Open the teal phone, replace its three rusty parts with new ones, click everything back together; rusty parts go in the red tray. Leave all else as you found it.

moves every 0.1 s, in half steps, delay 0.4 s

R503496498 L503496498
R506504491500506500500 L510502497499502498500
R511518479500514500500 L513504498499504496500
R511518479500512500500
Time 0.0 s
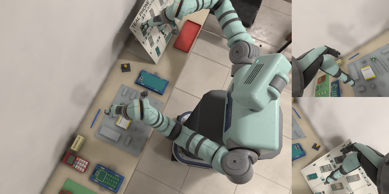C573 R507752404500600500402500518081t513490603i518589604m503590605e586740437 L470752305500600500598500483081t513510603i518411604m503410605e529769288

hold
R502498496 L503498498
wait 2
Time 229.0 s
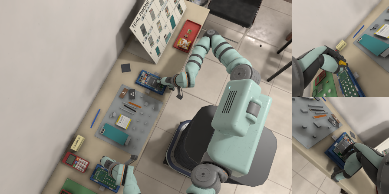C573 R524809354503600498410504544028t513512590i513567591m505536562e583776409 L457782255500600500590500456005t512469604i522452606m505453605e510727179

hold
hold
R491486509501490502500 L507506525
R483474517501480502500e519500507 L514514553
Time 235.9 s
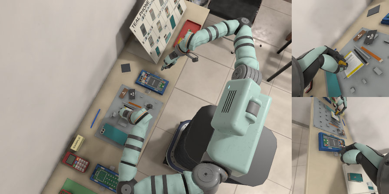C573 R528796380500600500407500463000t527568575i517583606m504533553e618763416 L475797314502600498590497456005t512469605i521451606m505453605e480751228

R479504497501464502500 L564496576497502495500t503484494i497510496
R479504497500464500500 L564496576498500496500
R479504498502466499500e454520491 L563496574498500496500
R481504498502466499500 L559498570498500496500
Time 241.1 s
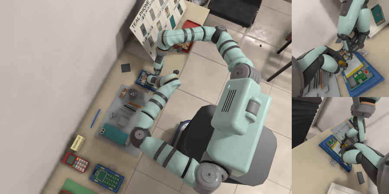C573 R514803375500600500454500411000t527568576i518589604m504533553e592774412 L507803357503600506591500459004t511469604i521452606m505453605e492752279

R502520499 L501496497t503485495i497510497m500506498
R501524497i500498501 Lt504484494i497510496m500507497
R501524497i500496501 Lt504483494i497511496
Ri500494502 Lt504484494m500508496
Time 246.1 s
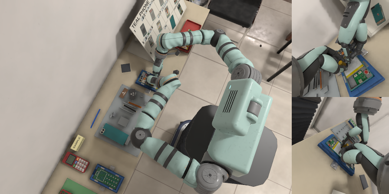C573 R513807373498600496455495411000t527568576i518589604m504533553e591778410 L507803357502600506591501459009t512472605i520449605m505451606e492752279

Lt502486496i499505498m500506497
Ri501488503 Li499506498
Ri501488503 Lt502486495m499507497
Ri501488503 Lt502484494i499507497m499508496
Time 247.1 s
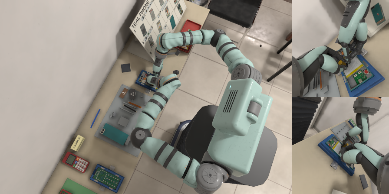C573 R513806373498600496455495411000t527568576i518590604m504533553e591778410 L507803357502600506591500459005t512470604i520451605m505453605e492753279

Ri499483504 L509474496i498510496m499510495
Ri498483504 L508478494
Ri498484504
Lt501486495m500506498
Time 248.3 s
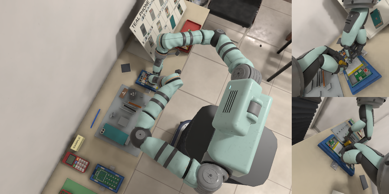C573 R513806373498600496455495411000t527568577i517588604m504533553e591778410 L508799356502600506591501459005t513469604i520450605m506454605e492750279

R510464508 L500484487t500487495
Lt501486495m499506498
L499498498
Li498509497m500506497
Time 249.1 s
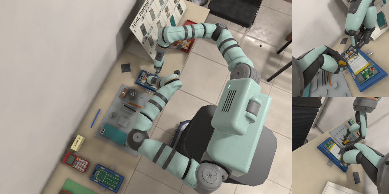C573 R515796377500600500455500411000t526567577i519587605m504533553e591770413 L506794353502600506591500459005t513469604i520450605m504454605e490746276

Lt500488496i499508497m501504499
hold
hold
R510490493500504500500
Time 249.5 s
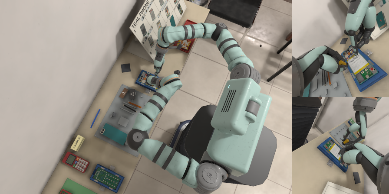C573 R515796377500600500455500411000t526567577i519587605m504533553e591770413 L507794353502600506591501459005t513470604i520450605m504454605e490745276

R519482489500510500500
R518486492500520500500
R514494491500530500500e526504503 L499496498500502500500t501487495m499505497
R512498492500534500500 L482496508500512500500
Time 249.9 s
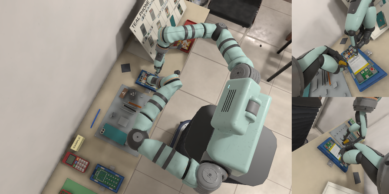C573 R515796377500600500455500411000t526567577i519587605m504533553e592770414 L507794353502600506591500459005t512470604i520450605m506454606e490745276

R512498492500534500500 L460496518499522503500
R514498491500532500500 L442496527499530503500t501485495i498509497m500506497
R515496491500532500500 L434494533499534503500t501484494i498510496m500507497
R516498492500534500500 L433494536499536503500t501483494i498511496
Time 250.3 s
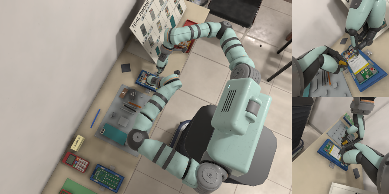C573 R518794375500600500439500420000t526567577i519587605m504533553e597768415 L506794354502600506590500457005t512470604i520450605m505454605e490746276

R518498492500534500500 L433494536499538503500
R520498491498532501500 L431494536499538503500
R518498492500532500500 L431494536499538503500
R518500492500534500500 L431494536501538502500
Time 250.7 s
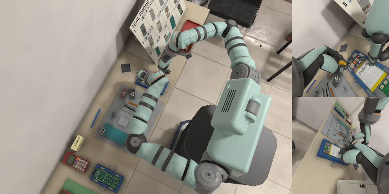C573 R521794374500600500421501439000t526567577i519587605m504533553e603767416 L493793361502600503578500437005t513469604i520450605m505454605e488750273

R517498490500532500500e511498499 L433494536501536502500
R515498491500526500500 L444494531499532503500
R512498492500520500500 L457494522500524504500
R506498495500512500500 L478496510502514504500
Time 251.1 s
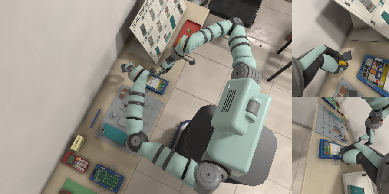C573 R525794372500600500408500461000t526567577i519587605m504533553e609764417 L478793369502600500557499418005t512469604i521450605m506454605e489753274

hold
hold
R501496497
Lt502483493
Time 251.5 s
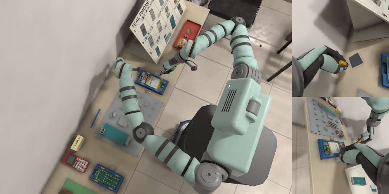C573 R528795371500600500402500479000t526567577i519587605m504533553e611762417 L466793376500600499538499408005t512469604i521450605m506454605e495752283

hold
hold
L503494497
hold
L503496497
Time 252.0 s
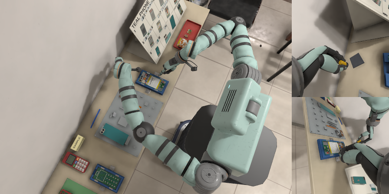C573 R528795371500600500402500479000t526567577i519587605m504533553e611762417 L466792376500600500537500407005t512469604i521450605m506454605e496752284

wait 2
B500496500
B500486500
B501476500
B501475500
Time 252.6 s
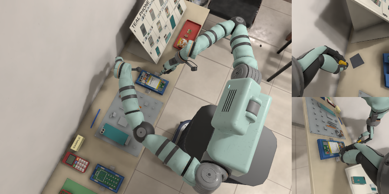C573 R528795371500600500402500479000t526567577i519587605m504533553e611762417 L466792376500600500537500407004t513469604i521450605m506454605e496752284

B500485500
hold
hold
hold
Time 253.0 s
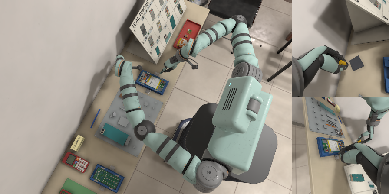C573 R530794375500600501402500479000t526567577i519587605m504533553e614762422 L468792380500600500537500407004t513469604i521450605m506454605e498752289

Lt503483493i497512495
hold
hold
Lt502485495i498511496m499506497
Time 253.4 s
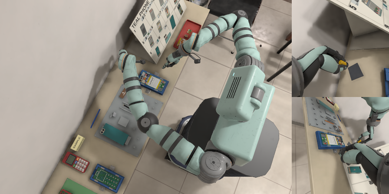C573 R532795380500600500402500479000t526567577i519587605m504533553e614762426 L470792385500600500537500407004t513469604i521450605m506454605e499752292

Lt502489496i498509496m499504498
hold
L502498495m500504498
L504516498t502488496i498509497
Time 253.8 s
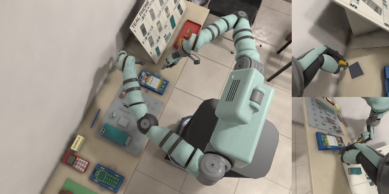C573 R532795380500600500402500479000t526567577i519587605m504533553e615762425 L470792385500600500537500407005t513469604i520450605m506454605e500752292

L501538497
L500550496
L499550494
L499530494
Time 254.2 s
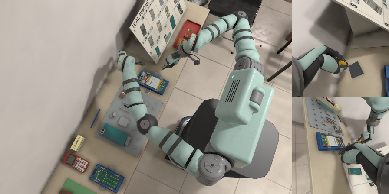C573 R532795380500600500402500479000t526567577i519587605m504533553e615762425 L470792384500600500537500407005t513470604i520450605m505454605e500752292

L503508497
hold
L503496497
hold
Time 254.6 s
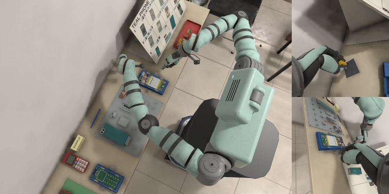C573 R532795380500600500402500479000t526567577i519587605m504533553e615762425 L469803384500600500537500407005t513470604i520450605m505454605e501757293

L502502495
L503510497502500499500
L503510497
L502506495
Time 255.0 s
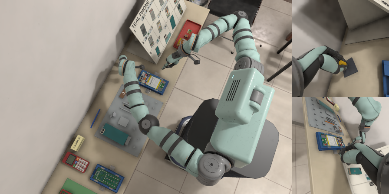C573 R532795380500600500402500479000t526567577i519587605m504533553e615762425 L470804384500600500537500407005t513470604i520450605m505454605e501758293

L502504495
L503502497
L503500497t501487496
Lt501485495i498511496
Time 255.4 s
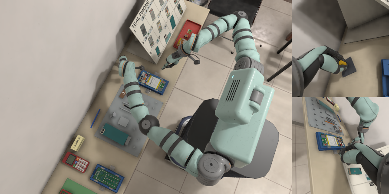C573 R532795380500600500402500479000t526567577i519587605m504533553e615762425 L470807384500600500537500407005t513470604i520450605m505454605e501759293

Lt501483494m500505498
Lt502483493i497512495
Lt502485495i497510496
Lt501494498i499504498m500502499
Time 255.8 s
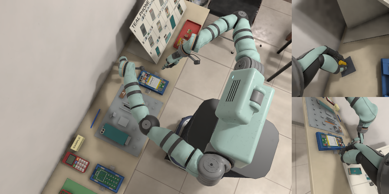C573 R532795380500600500402500479000t526567577i519587605m504533553e615762425 L470807384500600501537500407005t513470604i520450605m505454605e502760293

Lt500501500i501500500m500499500
Lt500501500i501499500
Lt500502500i500498500m500498500
Lt500502500i500498500m500497500
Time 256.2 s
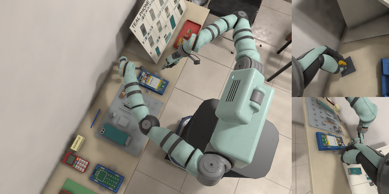C573 R532795380500600500402500479000t526567577i519587605m504533553e615762425 L470807384500600501537500407005t513470604i520450605m505454605e502760293

Lt500504500i500496500m500494500
Lt500509500i500490500m500487500
Lt500509500i499492500
hold
hold
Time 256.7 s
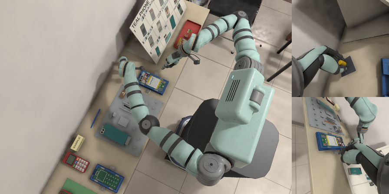C573 R532795380500600500402500479000t526567577i519587605m504533553e615762425 L470808384500600500537500407010t513472604i521448605m505452605e502760293

hold
hold
hold
L503464492
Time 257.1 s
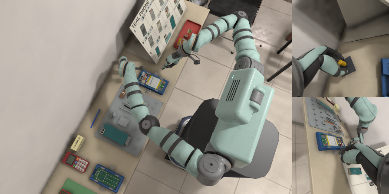C573 R532795380500600500402500479000t526567577i519587605m504533553e615762425 L470808384500600500537500407029t512481605i520439605m505440605e502760293

L502436481500498500500
L501438449500490500500
L500452414500484500500e443486410
L500468394500482500500
L499480388499480498500
